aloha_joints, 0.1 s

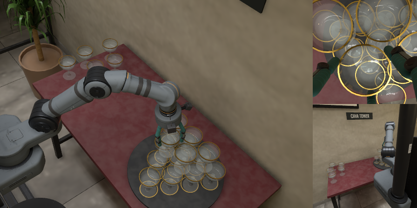R joints 2 39 39 67 -15 78 84, 598 -303 247, 17 0 -98, 48 -87 9, 90. Torso joints 712. Base. Camera -74 -862 1416, 48 46 -75, 76 -65 8
[0.043, 0.688, 0.683, 1.174, -0.259, 1.363, 1.467, 0.70, 0.712, 0.000, 0.000, 0.000]

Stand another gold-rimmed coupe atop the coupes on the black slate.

[0.031, 0.704, 0.692, 1.188, -0.237, 1.324, 1.471, 0.60, 0.712, 0.000, 0.000, 0.000]
